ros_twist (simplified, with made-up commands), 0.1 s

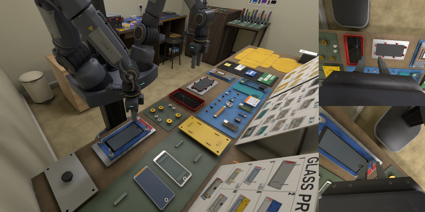R 335 -112 55, 0 0 -100, -75 66 0, 24. L 349 301 172, 0 0 -100, 1 100 0, 35. Base. Camera 755 -377 533, -54 54 -65, 70 72 1

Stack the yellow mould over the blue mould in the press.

right_twist: {linear: {x: 0.023, y: 0.020, z: 0.149}, angular: {x: 0.01, y: 0.00, z: -0.08}}
right_gripper: {position: 0.024}
left_twist: {linear: {x: 0.000, y: 0.000, z: 0.000}, angular: {x: 0.00, y: 0.00, z: 0.00}}
left_gripper: {position: 0.035}
cmd_vel: {linear: {x: 0.000, y: 0.000}, angular: {z: 0.00}}
